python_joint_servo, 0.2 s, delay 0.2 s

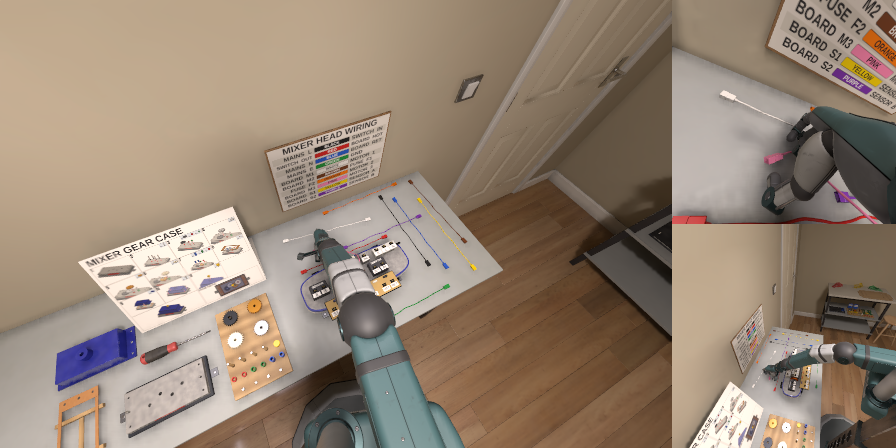R joints -98 90 49 3 18, -59 715 -1, -19 2 -98, 12 99 0, 36, tips 16 11 108, 16 79 109, 7 44 74. Torso joints 813. Base. Head 82 58. Camera -50 240 931, 7 52 -85, 99 -14 0
arm.servo_j([-1.702, 1.564, 0.857, 0.055, 0.311])
arm.gripper.move(0.036)
arm.move_thumb(0.016, 0.011, 0.108)
arm.move_index(0.016, 0.079, 0.109)
arm.move_middle(0.007, 0.044, 0.074)
torso.move(0.813)
base.move(0.000, 0.000, 0.000)
head.move(1.432, 1.014)

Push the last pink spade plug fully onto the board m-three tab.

arm.servo_j([-1.699, 1.524, 0.908, 0.039, 0.308])
arm.gripper.move(0.032)
arm.move_thumb(0.017, 0.014, 0.107)
arm.move_index(0.016, 0.079, 0.108)
arm.move_middle(0.006, 0.044, 0.074)
